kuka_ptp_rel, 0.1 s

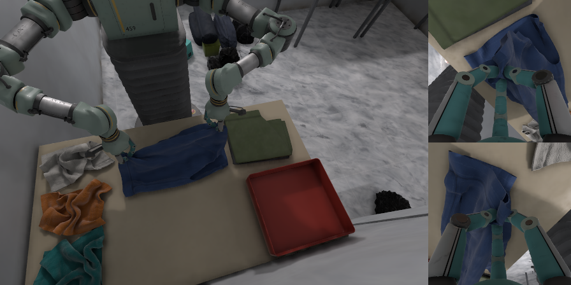R joints 94 36 -115 105 -118 78 56, 494 -179 117, 6 0 -100, -99 13 -6, 4, tips 0 -12 146, 5 4 147, -12 2 146. L joints 86 43 -95 111 -129 99 38, 475 196 162, 6 0 -100, 100 -1 6, 6, tips 0 14 144, 9 -4 146, -9 -2 144. Torso joints 408. Base. Camera 885 30 897, -41 16 -90, 28 96 5

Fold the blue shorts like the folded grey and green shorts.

R: PTP_REL {A1 0.43, A2 -0.25, A3 0.28, A4 -1.46, A5 0.77, A6 0.07, A7 -1.81}
R: GRIP(28.6)
L: PTP_REL {A1 1.06, A2 -0.19, A3 0.35, A4 -1.22, A5 0.53, A6 0.25, A7 -1.21}
L: GRIP(20.4)
